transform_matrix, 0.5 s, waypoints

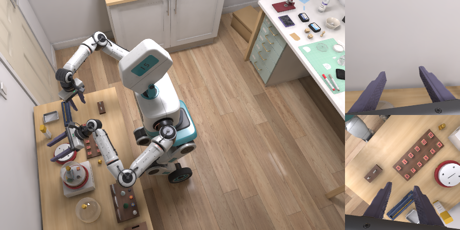R 457 -102 250, 0 0 -100, 82 57 0, 50. L 627 150 274, 92 8 -38, 9 -100 -1, 77. Base. Camera 251 839 1537, -18 -48 -86, -94 33 1
right matrix: -0.571 0.821 -0.002 0.457 0.821 0.571 0.001 -0.102 0.002 -0.001 -1.000 0.250; gripper: 0.050
left matrix: 0.379 0.085 0.921 0.627 0.023 -0.996 0.083 0.150 0.925 -0.010 -0.380 0.274; gripper: 0.077
base: 0.000 0.000 0.000

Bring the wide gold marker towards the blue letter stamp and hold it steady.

right matrix: 0.054 0.999 -0.001 0.469 0.999 -0.054 0.004 -0.144 0.004 -0.001 -1.000 0.255
left matrix: 0.397 -0.112 0.911 0.632 -0.051 -0.994 -0.100 0.022 0.916 -0.007 -0.401 0.261
